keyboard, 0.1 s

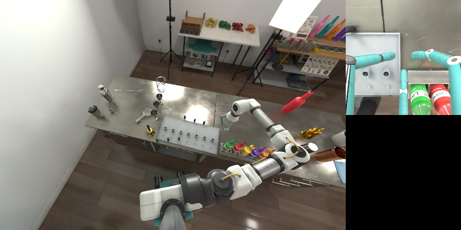R 425 1002 467, 0 100 0, 71 0 -71, 35, tips 0 -24 199, 21 12 199, -21 12 199. Base. Camera 1146, -1 87 50, 100 1 0

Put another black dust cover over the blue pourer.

> a19 f9 w13
